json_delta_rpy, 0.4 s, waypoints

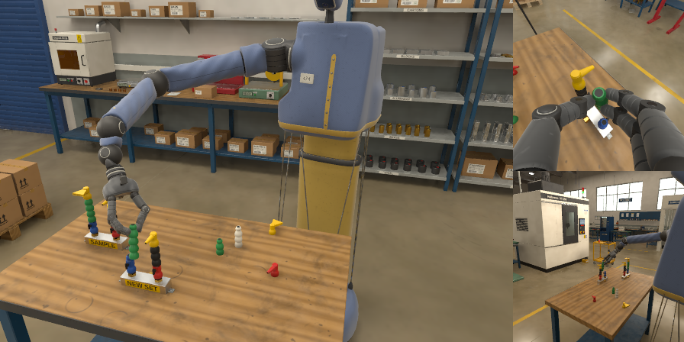R 973 -326 224, 35 60 -72, 86 -51 0, 11, tips 0 -17 175, 15 19 178, -15 14 176. Camera 1694 483 867, -82 -42 -40, -46 89 1

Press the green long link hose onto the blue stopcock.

{"arm": {"position": {"x": -0.7, "y": -31.1, "z": -2.6}, "rotation": {"roll": -2.0, "pitch": 7.3, "yaw": -6.9}, "grip": 0.00, "thumb": {"thumb_x": 0.0, "thumb_y": 17.9, "thumb_z": -8.0}, "index": {"index_x": 0.0, "index_y": -21.0, "index_z": -9.0}, "middle": {"middle_x": 0.0, "middle_y": -9.0, "middle_z": -4.0}}}
